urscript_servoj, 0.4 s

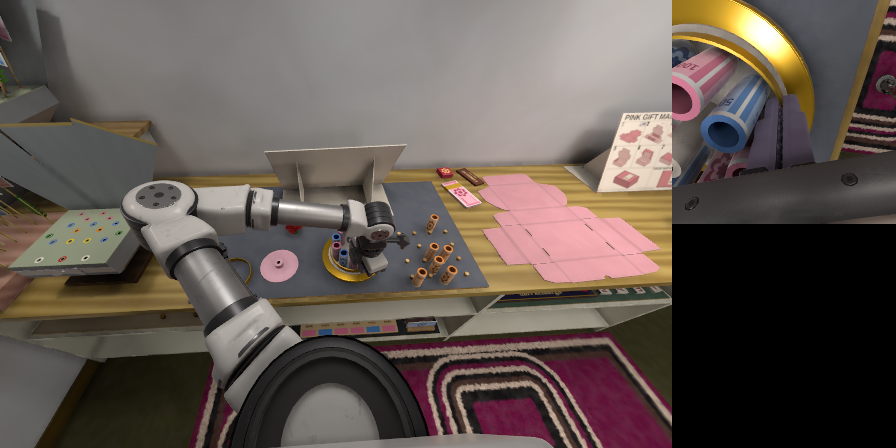R joints -48 100 100 136 96 77 -17, 579 -99 54, 11 2 -99, -94 -32 -11, 2. Torso joints 624. Base. Head -3 48. Camera 249 -4 614, 67 -3 -74, -5 -100 0
servoj([-0.8451, 1.7529, 1.7407, 2.3775, 1.6748, 1.3402, -0.2985])
rq_move(251)
set_torso([0.624])
set_base([0.000, 0.000, 0.0000])
set_head([-0.0523, 0.8384])

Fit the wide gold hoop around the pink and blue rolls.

servoj([-0.8421, 1.7481, 1.7508, 2.3758, 1.6845, 1.3371, -0.3019])
rq_move(255)
set_base([0.000, 0.000, -0.0001])
